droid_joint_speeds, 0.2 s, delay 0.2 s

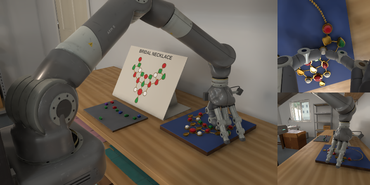R joints -19 55 -34 81 12 64 79, 693 -50 830, -3 -7 -100, -45 -89 7, 8, tips 0 -18 158, 30 114 165, 0 14 161, -30 113 166. Torso joints 726. Camera -102 -517 1324, 60 71 -36, 76 -65 -3

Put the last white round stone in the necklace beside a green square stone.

[0.00, 0.01, 0.00, -0.01, 0.01, -0.01, 0.00, 0.96, 0.000, -0.007, 0.002, 0.000, 0.000, 0.000, 0.000, 0.000, 0.000, 0.000, -0.016, 0.017, 0.000]
